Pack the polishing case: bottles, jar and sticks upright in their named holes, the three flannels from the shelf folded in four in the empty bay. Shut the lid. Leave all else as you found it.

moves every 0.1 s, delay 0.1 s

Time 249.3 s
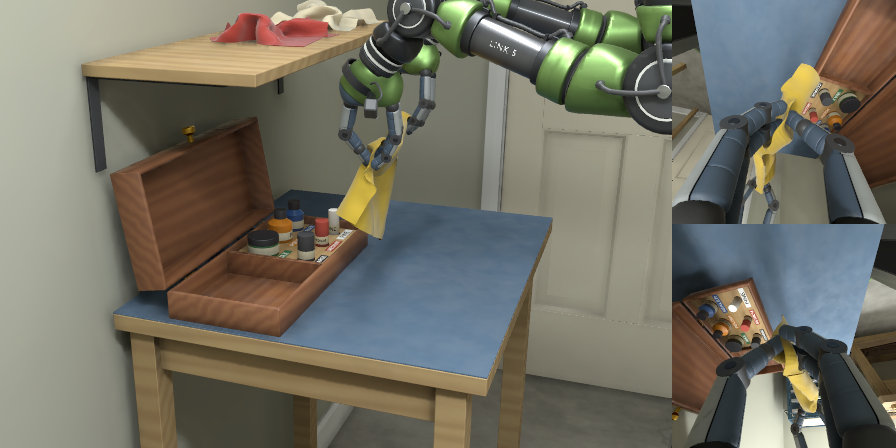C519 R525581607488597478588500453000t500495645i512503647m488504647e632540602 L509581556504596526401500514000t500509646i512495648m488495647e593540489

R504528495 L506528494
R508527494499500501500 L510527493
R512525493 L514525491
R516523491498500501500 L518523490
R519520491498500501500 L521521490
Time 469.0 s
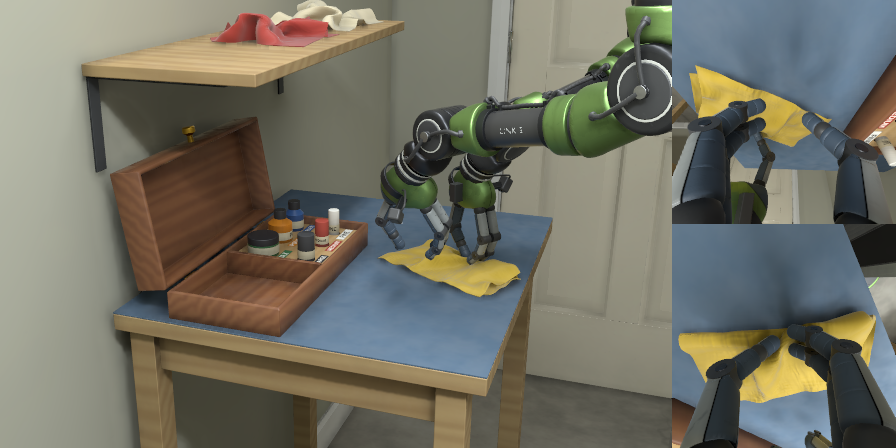C519 R554631594503600496558495419008t500486645i512512646m488512646e635539612 L528621575515594531410500544040t500529646i512472647m488472646e589541489

R501488500t500494501i500506501m500506501
Rt500495500
Rt500496500
Ri500502500
Rt500499500m500502500
R499498502501499501500t500491500i500509500m500510500
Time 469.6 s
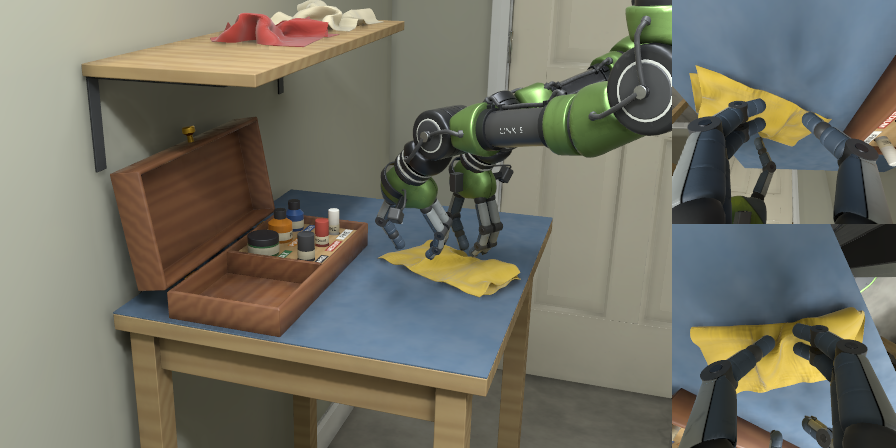C519 R554628594503600496558495419020t500481645i512518647m488518647e636539612 L528621575515594531410500544040t500529646i512472647m488472646e589541489

R498495504503498502500t500482500i500517500m500518500
R498495504503498502500t500476500i500524500m500524500
Rt500474500i500527500m500526500
R500499501t500476500i500525500m500525500
Ri500517499m500517499
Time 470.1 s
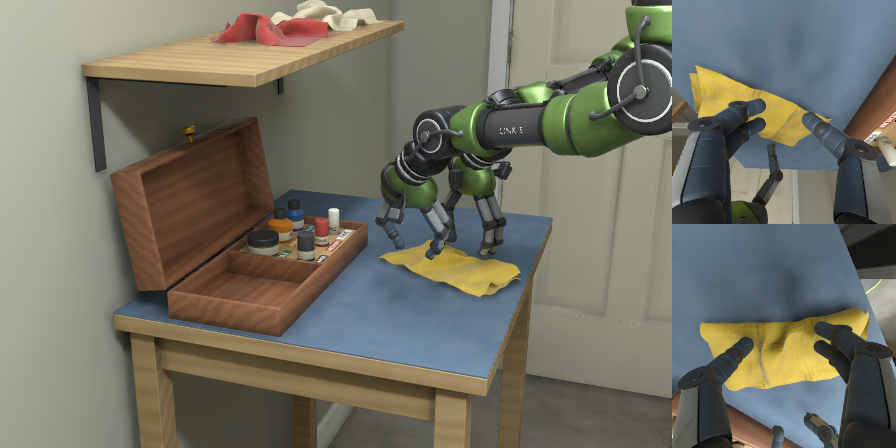C519 R553627596501600499560498420083t500449646i512549648m488549648e637539613 L528621575515594531410500544040t500529646i512472647m488472646e589541489

hold
hold
Rm500501500
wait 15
R501503500
R501509500
